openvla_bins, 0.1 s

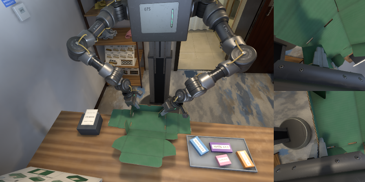R 7 101 970, 43 66 61, -16 72 -67, 3. L 162 140 912, -41 56 72, -84 8 -54, 0. Base. Camera 817, -10 -69 -72

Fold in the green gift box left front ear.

128 128 128 128 128 128 0 124 124 132 124 135 134 0 128 128 128
